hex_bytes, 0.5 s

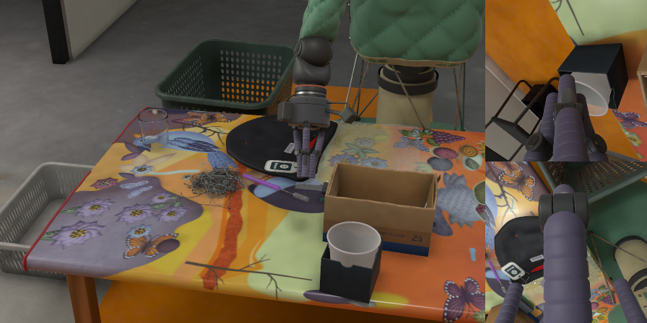R -25 547 1869, 0 100 0, 20 0 98, 102. L 113 719 1160, -8 82 -57, 20 57 79, 13. Camera 911, -1 51 86, 100 2 0

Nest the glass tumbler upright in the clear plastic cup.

800801800800800801001CC8B095A96DF8E8A07E03
